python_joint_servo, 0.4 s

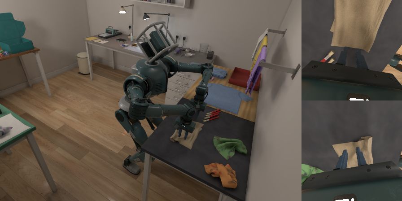R joints 116 54 -121 117 -80 74 148, 403 -230 817, 1 2 -100, -100 1 -1, 26. L joints 96 18 -96 102 95 -83 -6, 400 6 817, 0 -2 -100, -100 1 0, 26. Torso joints 249. Base. Camera 576 -1010 1592, -39 73 -57, 86 50 6
right.servo_j([2.022, 0.946, -2.111, 2.047, -1.405, 1.286, 2.585])
right.gripper.move(0.026)
left.servo_j([1.671, 0.311, -1.676, 1.789, 1.651, -1.457, -0.111])
left.gripper.move(0.026)
torso.move(0.249)
base.move(0.000, 0.000, 0.000)

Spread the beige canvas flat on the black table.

right.servo_j([1.917, 0.819, -2.110, 1.850, -1.419, 1.234, 2.519])
left.servo_j([1.623, 0.244, -1.723, 1.573, 1.623, -1.431, -0.258])
torso.move(0.250)
